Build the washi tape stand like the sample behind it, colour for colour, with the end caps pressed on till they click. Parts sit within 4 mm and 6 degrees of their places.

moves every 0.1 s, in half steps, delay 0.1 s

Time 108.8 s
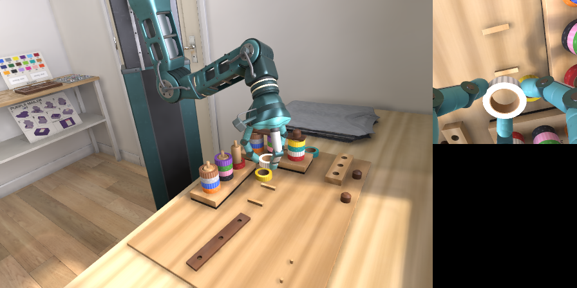C526 R519581395501600499480501598039t500471652i524514652m476514652e461546444

R436458573501498502500
R439464570
R447484557501498502500
R463504542
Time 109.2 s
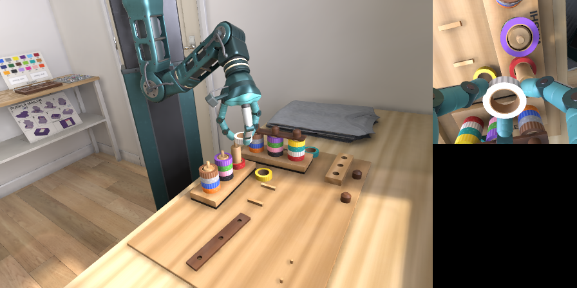C526 R506574410501600499478501598039t500471652i524514652m476514652e448547451

R481508522
R494504506
hold
hold
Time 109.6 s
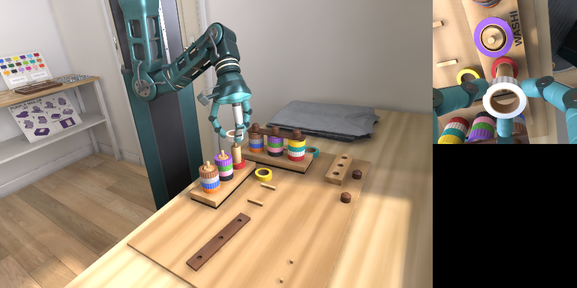C526 R503575413500600500478500598039t500471652i524514652m476514652e444546452

R500516500
R500532500
R500542500
R500548500
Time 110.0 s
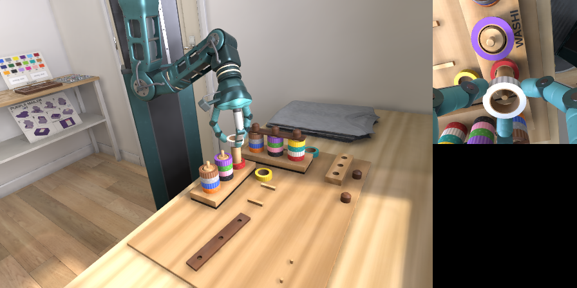C526 R503581413500600500478500598039t500471652i524514652m476514652e442546453

R500550500
R500548500
R500538500
R498526501t500506498i493495497m507495497
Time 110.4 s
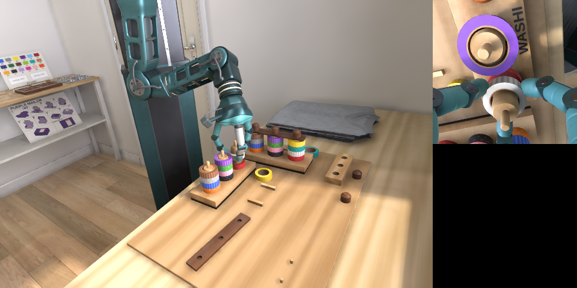C526 R503591413500600500478500598039t500471652i524514652m476514652e439545454

R500514500t500502499i498498499m502498499
R500504500t500499500i501500500m499500500
Rt500499500m499501500
Rt500498500i501501500m499501500
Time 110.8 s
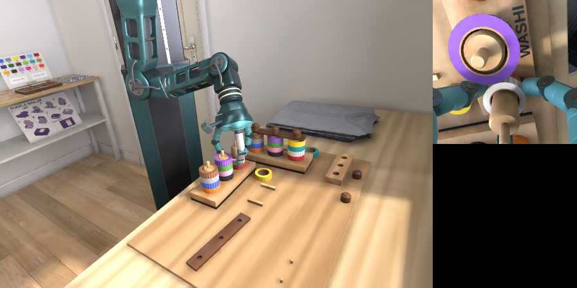C526 R503593413500600500478500598043t500470652i526515652m474515652e439545455

Rt500498500i502501500m498501500
Rt500496500i504502500m497502500
Rm497502500
Rm497502500
Rt500499500i502501500
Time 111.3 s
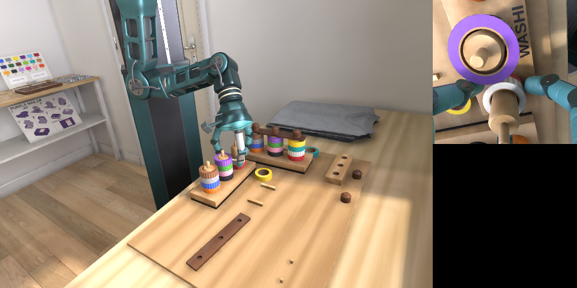C526 R503593413500600500478500598052t500466652i529517652m470517652e439545455

hold
Rt500499500
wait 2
R500474500t500499500i501501500m499501500
R503448501500498500500
R514428503
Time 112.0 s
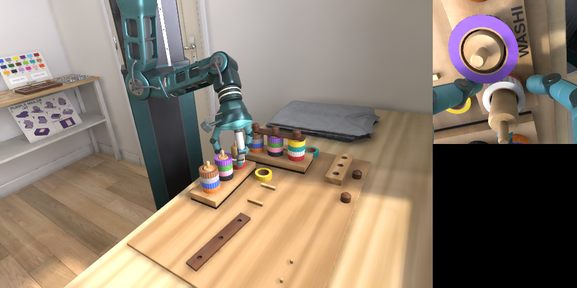C526 R503589413500600500478500598055t500464652i531518652m469518652e440545454

R527422508500496500500
R554434516501490502500
R579454524501486502500
R591470528500486500500
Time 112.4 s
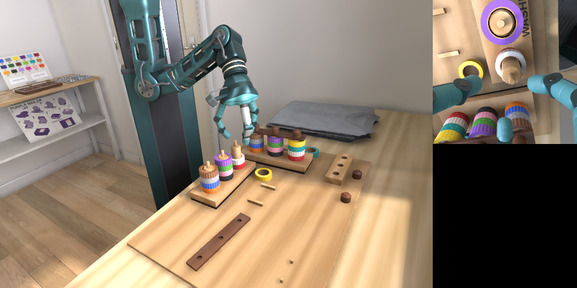C526 R512574416500600500473500596056t500464652i532518652m469518652e453547449

R597480529500486500500
R598490530500484500500
R598496530502484499500
R595504530502486499500
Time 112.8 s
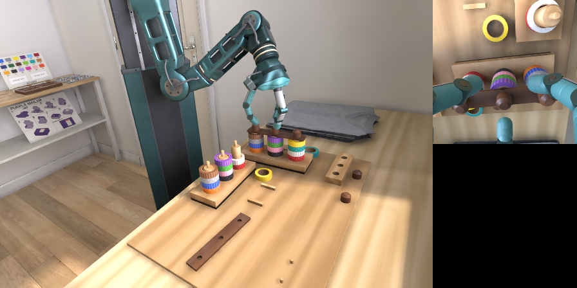C526 R533570422500600499462500592056t500464652i532518652m469518652e472545446

R588516527502486499500
R573542523502488499500
R558570518501490497500
R549584515499492498500
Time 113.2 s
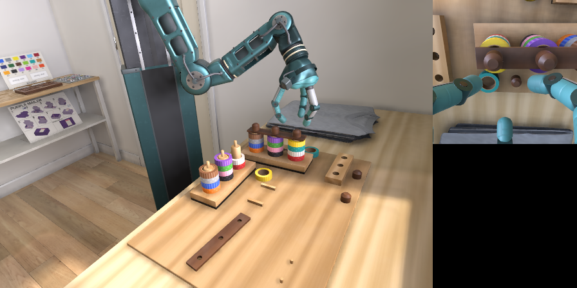C526 R551577427499600500453499588056t500464652i532518652m469518652e482542447

R542586512499494498500
R533572509501496497500
R522552507501496497500
R509528503
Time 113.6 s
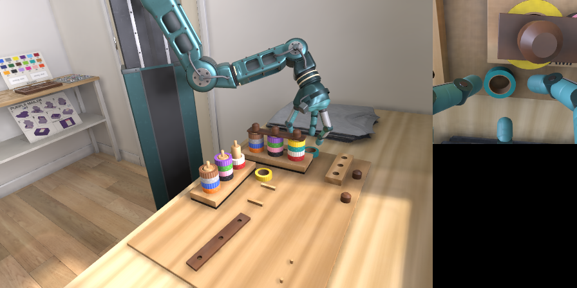C526 R560593430499600500449500586056t500464652i532518652m469518652e486541447

hold
hold
hold
R502516499
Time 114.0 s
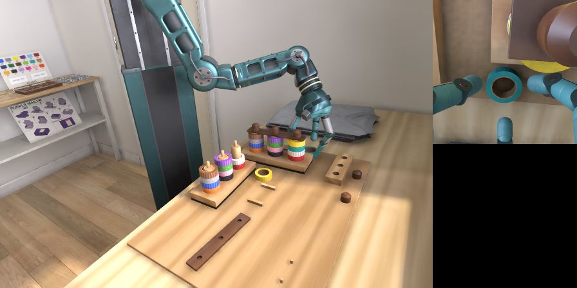C526 R561595430500600500448500586056t500464652i532518652m469518652e485541447

R502532499t500501500i499499500m501499500
R502532499t500503499i496498499m504498499
R499522498t500501500i499499500m501499500
R499510498t500502499i497498499m503498499
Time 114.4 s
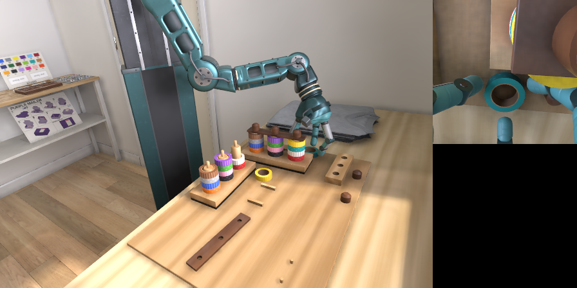C526 R561601430500600500448500586052t500466652i530517652m470517652e486541447

R498504501t500499501i501500501m499501501
hold
R500500500t500501501i499500501m501499501
Rt500505500i496498500m504497500
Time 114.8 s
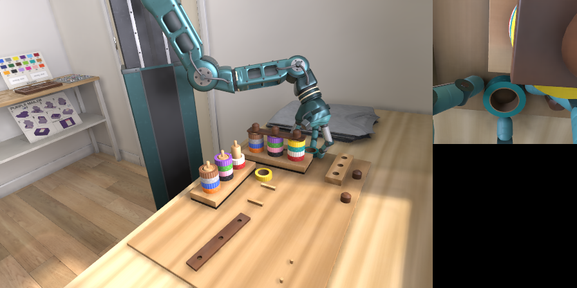C526 R561602430500600500449500586052t500465653i530517653m470517653e485541447

Rt500505500i495497500m505497500
Rt500505500i495497500m505497500
Rt500501500i499499500m502499500
Rt500504499i495497498m505497498
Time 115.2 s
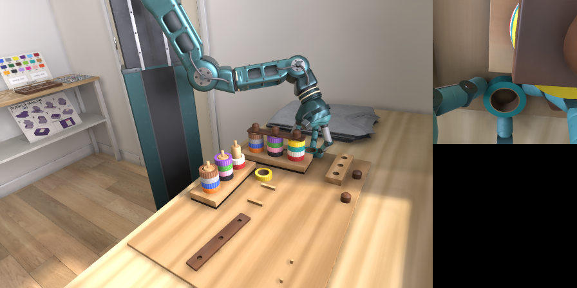C526 R561602430500600500449500586043t500470653i526515653m474515653e486541447

Rt500507497i491495496m510494496
Rt500509496i489494495m511494495
Rt500508497
hold
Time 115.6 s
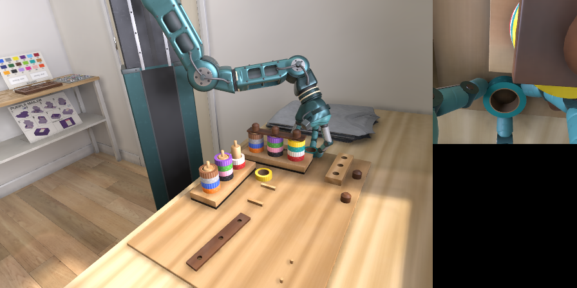C526 R561602430500600500449500586040t500471652i525514652m475514652e485541447

hold
R497474499
R494446499
R484424494500504500500
R469410490500506500500
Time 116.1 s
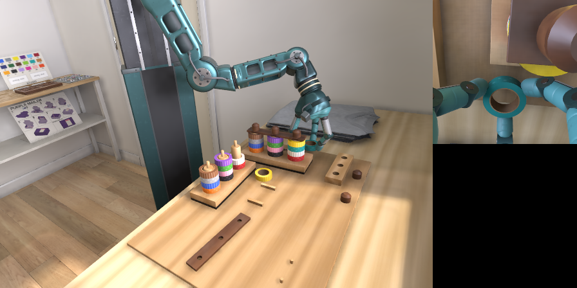C526 R559592430501600500450500586040t500471652i525514652m475514652e484541447

R458406488501506502500
R448412484499508503500
R435434479499510503500
R420460474501512502500
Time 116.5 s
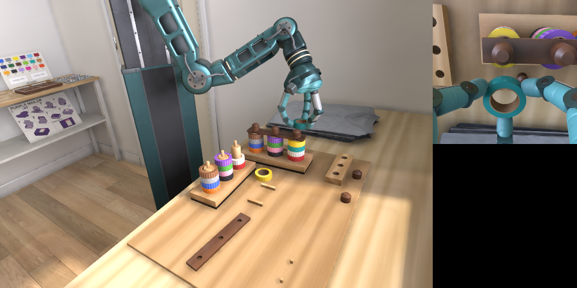C526 R548574426501600500455500589040t500471652i525514652m475514652e479543447

R408480471501514502500
R399494469498516501500
R397504469498516501500
R398508470501516502500
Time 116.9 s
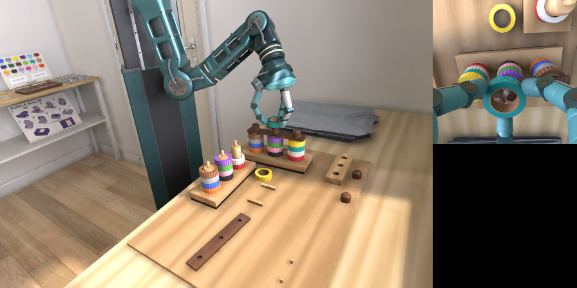C526 R527571420501600500465500594040t500471652i525514652m475514652e464546447

R401510471501516502500
R406510472498516501500
R427512477498512501500
R448514484499508503500
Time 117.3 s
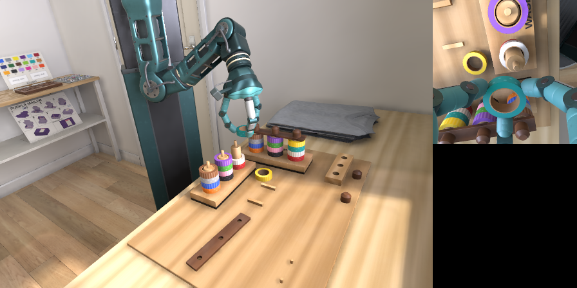C526 R507573414501600500476500597040t500471652i525514652m475514652e447547451

R473510492
R493504497
hold
hold
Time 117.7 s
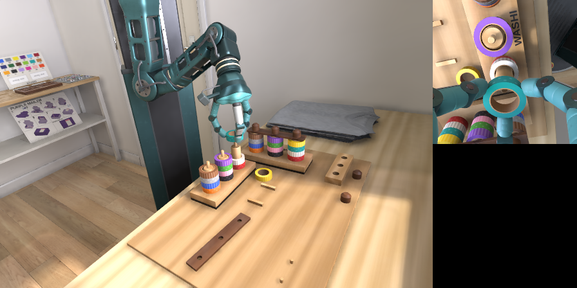C526 R504575413500600500477500597040t500471652i525514652m475514652e444546452

R500516500
R499534498
R499550498
R500556500
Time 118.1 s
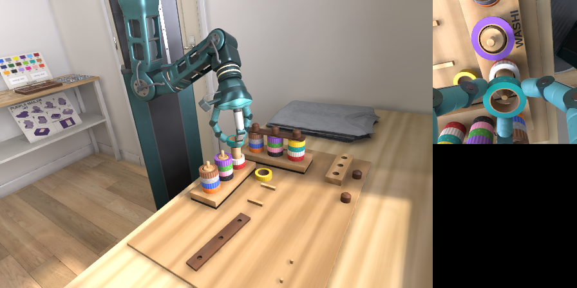C526 R503581413499600500477500597040t500471652i525514652m475514652e442546453

R501546502
R500530500t500506498i493495497m507495497
R500514500t500502499i498498499m503498499
Rt500499500i501500500m499500500
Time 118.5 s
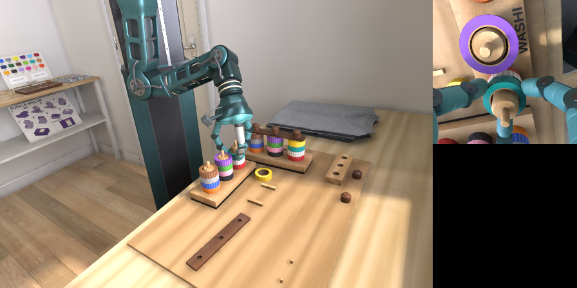C526 R504589413500600500477500597041t500471652i525514652m475514652e440545454

Rt500499500
Rt500498500i501501500m498501500
Rt500498500i502501500m498501500
Rt500497500i503502500m497502500
Rm497502500
Rt500498500i502501500
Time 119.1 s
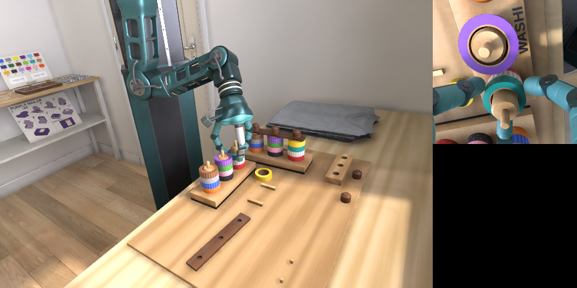C526 R504589413500600500477500597050t500467652i529517652m471517652e440545454

Ri502501500
Rt500499500
hold
Rm499500500
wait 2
R502476499500498500500t500499500i501501500m499501500
R507452496500494500500
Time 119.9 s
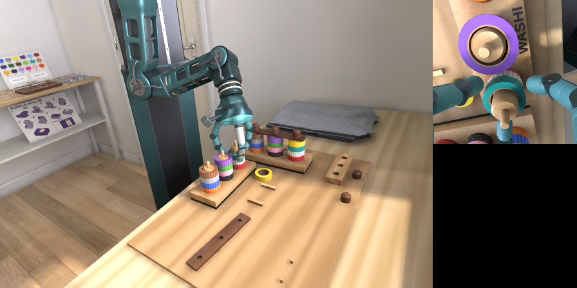C526 R504587413500600500477500597054t500465652i531518652m469518652e440546454

R518442490499484498500
R530444487500472500500
R535462484500468500500
R536488483500466500500
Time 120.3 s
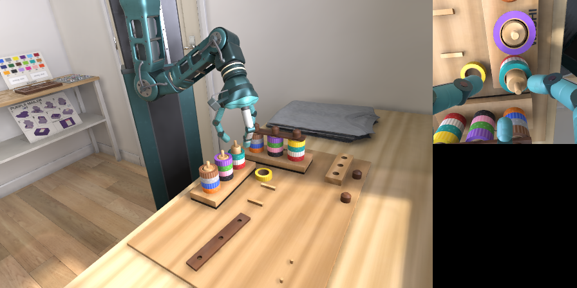C526 R509576410500600500460500592055t500464652i531518652m469518652e448547451

R535520484500466500500
R535546484500468500500
R535568484502468499500
R533578485501468497500
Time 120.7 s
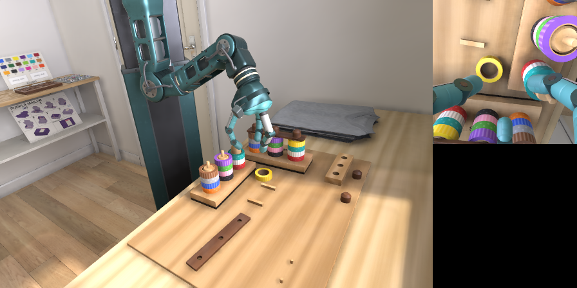C526 R517585406499600500438499579055t500464652i532518652m469518652e451547450

R527566489499476498500
R517548493499484498500
R508526497
hold
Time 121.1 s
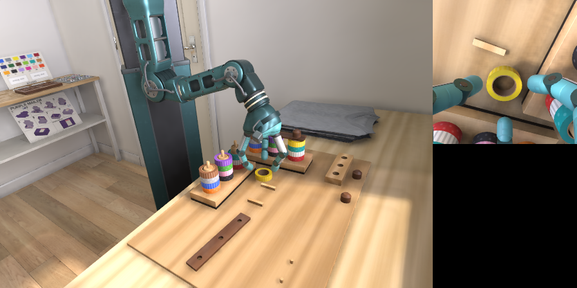C526 R521595405500600500428500570055t500464652i532518652m469518652e452547450

hold
hold
R501518497
R501532497t500501500i499499500m501499500
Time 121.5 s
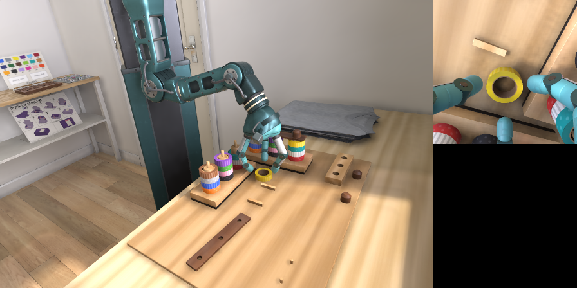C526 R521597405500600500428500570055t500464652i532518652m469518652e451547450

R500532500t500503500i496498499m504498499
R498522501t500501500i499499500m501499500
R498512501t500502499i497498499m504498499
Rt500499501i501501501m499501501
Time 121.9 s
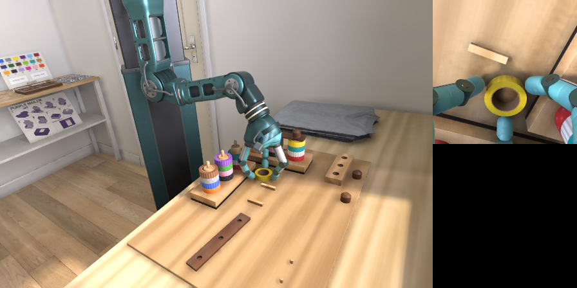C526 R521602404500600500428500570050t500466652i529516651m471517652e451547450

hold
Rt500501501i500500502m501499501
Rt500505500i497498501m504497500
Rt500506499i496498500
Rt500506500i495497500m505497500
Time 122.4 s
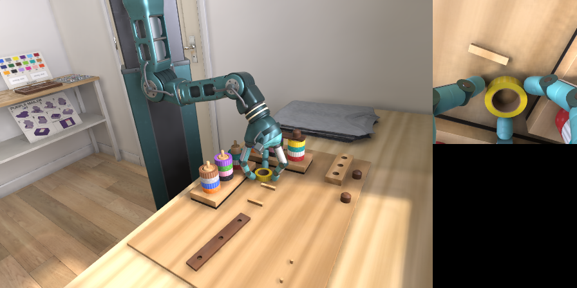C526 R521602404500600500428500570045t500469653i527515653m473516653e451547450

Rt500502499i497498499m504498499
Rt500505498i493496497m508495497
R498502501500500500500t500508497i489493495m512493495
hold
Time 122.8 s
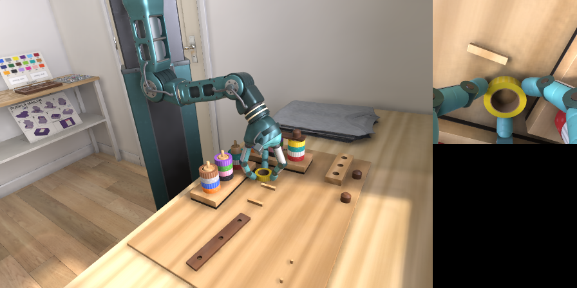C526 R521602404500600500428500570041t500471652i525514652m474515653e451547450

hold
R500500500
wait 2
R500476500
R498450501500502500500
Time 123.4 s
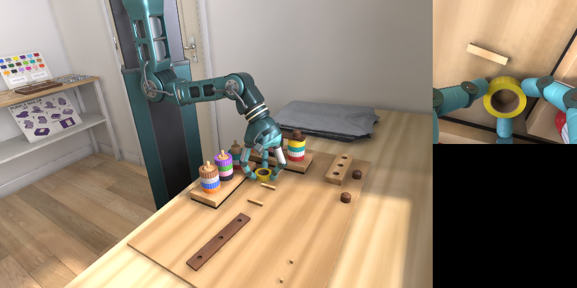C526 R521600405500600500428500570041t500471652i525514652m474515653e451547450

R491438504500512500500
R481436508500522500500
R475438512500528500500
R471442515500532500500
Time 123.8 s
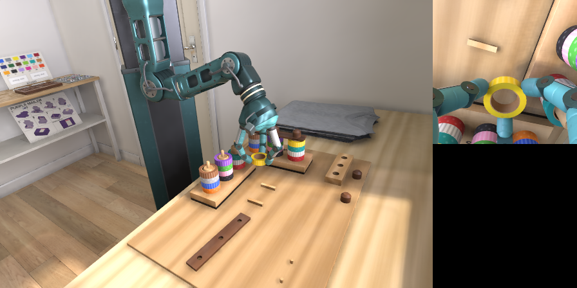C526 R517586406501600500439501579041t500471652i525514652m474515653e450547451

R468446514501534502500
R468450514501534502500
R471462515500534500500
R471476515501534502500
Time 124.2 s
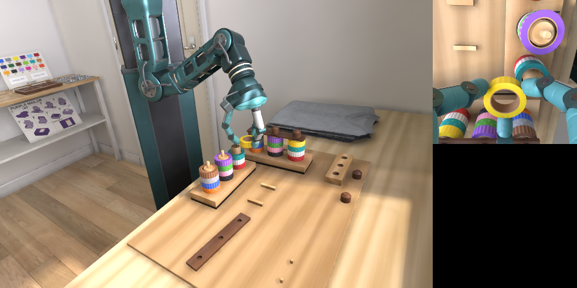C526 R511576409501600500461501592041t500471652i525514652m474515653e449547451

R470488513501534502500
R472498512501532502500
R476502511500526500500
R484502508500518500500
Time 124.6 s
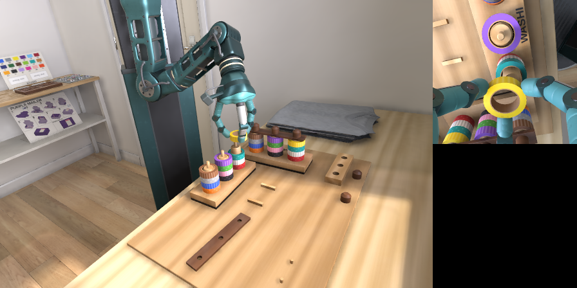C526 R505575412501600500484500599041t500471652i525514652m474515653e446546451

R491502504501510502500
hold
hold
hold
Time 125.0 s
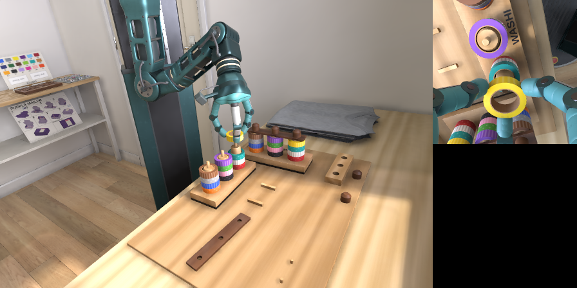C526 R503575413500600500488500599041t500471652i525514652m474515653e446546452

R500516500
R500532500
R500534500
R500530500
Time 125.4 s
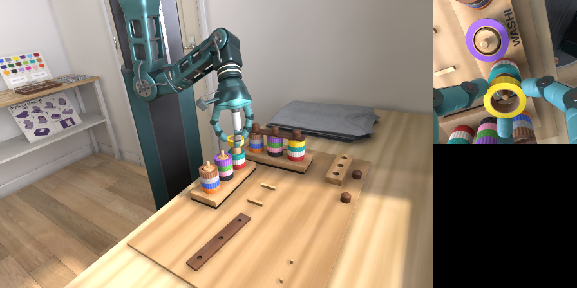C526 R503580413500600500488500599041t500471652i525514652m474515653e444546452

R500526500
R500522500
R500514500
hold
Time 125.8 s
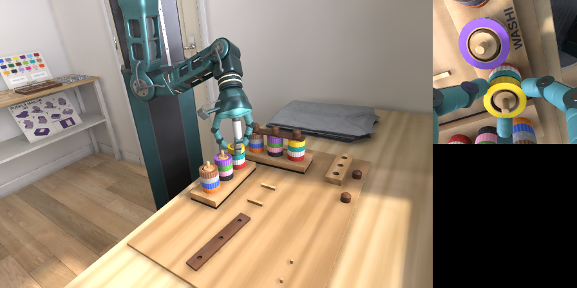C526 R503585413500600500488500599041t500471652i525514652m474515653e442546453

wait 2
Rt500504499i493496498m509495497
Rt500491503i506504503m495503502
Rt500470506i527516505m476514505
Rt500457503i534520503m464521503
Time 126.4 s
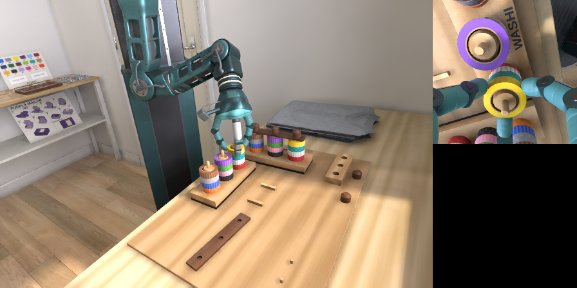C526 R503585413500600500488500599048t500466654i528516654m472516654e442546453

Rt500461498i538522497m465520498
Rt500475495i526515495m474515495
Rt500486496m485509496
hold
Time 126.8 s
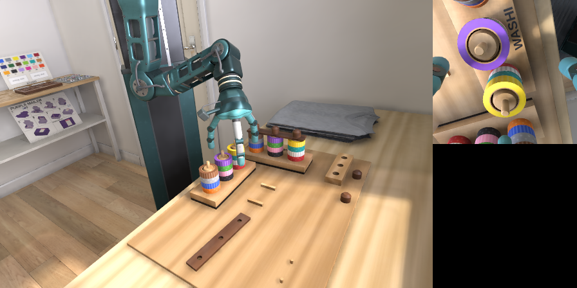C526 R503585413500600500488500599141t500421654i569540654m432539654e442546453

Rt500496499
Rt500497499
Rt500499500
R499494498t500508500i497498500m503498500
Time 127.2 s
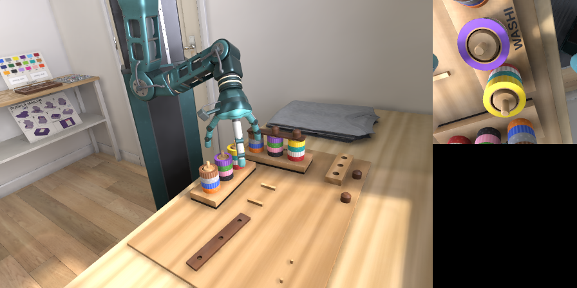C526 R503585413500600500488500599147t500414652i572542653m428542653e442546453

R499478491t500514501i492496500m508496500
R496466476498504501500t500512500i490494500m509495500
R490468446498508501500t500508499i491495499m509495499
R487476420500512500500t500505499i491495499m509495499
